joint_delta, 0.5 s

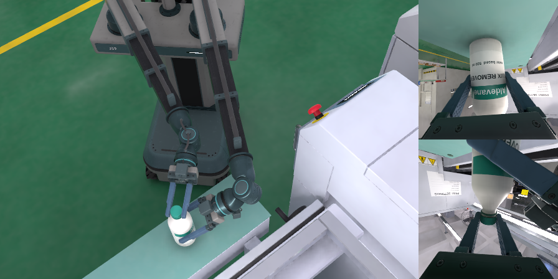R joints -33 158 160 -90 -32 90, 892 227 1109, 100 2 0, -2 100 0, 32. L joints 18 199 191 61 -84 -87, 890 222 995, 36 -80 -48, 91 41 0, 69. Torso joints 621. Camera 1350 492 2229, -53 -16 -84, -15 98 -9

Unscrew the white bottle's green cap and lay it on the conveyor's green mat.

R546489489496693503468 L500500500500500500490
